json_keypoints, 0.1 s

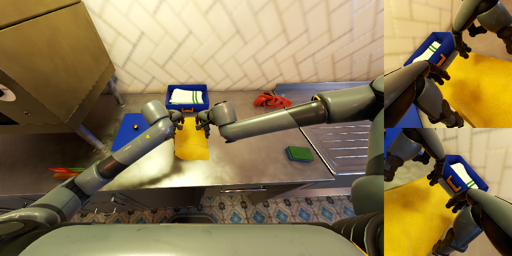R 520 -55 966, -1 -1 -100, 94 34 -2, 80, tips 17 -1 124, 28 95 125, 6 95 125, -13 40 66. L 522 74 966, 0 0 -100, -94 33 0, 80, tips 16 2 124, 28 -95 125, 6 -95 125, -13 -40 67. Base. Head 0 52. Camera 126 0 1465, 62 0 -78, 0 -100 0
{"right": {"points": [521.3, -54.6, 1086.2, 472.8, -72.6, 967.0, 566.5, -38.4, 965.4], "thumb": [16.9, -1.5, 123.6], "index": [28.0, 94.7, 124.7], "middle": [5.6, 94.6, 124.5], "ring": [-13.1, 40.4, 66.5]}, "left": {"points": [522.9, 73.8, 1085.9, 475.2, 90.5, 966.1, 569.7, 57.5, 965.6], "thumb": [16.5, 1.6, 123.8], "index": [28.0, -95.0, 125.0], "middle": [5.6, -95.0, 124.8], "ring": [-13.1, -40.1, 66.5]}, "base": [0.0, 0.0, 0.000], "head": [-0.001, 0.899]}

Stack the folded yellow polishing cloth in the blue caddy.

{"right": {"points": [521.6, -54.4, 1083.5, 473.3, -72.1, 964.2, 566.7, -38.6, 962.7], "thumb": [17.0, -1.4, 123.6], "index": [27.8, 95.1, 124.7], "middle": [5.6, 94.8, 124.5], "ring": [-13.4, 39.9, 66.5]}, "left": {"points": [522.3, 74.1, 1083.1, 475.6, 90.6, 962.9, 570.1, 57.8, 963.3], "thumb": [16.6, 1.5, 123.9], "index": [27.8, -94.7, 124.9], "middle": [5.6, -94.9, 124.8], "ring": [-13.3, -40.2, 66.4]}}
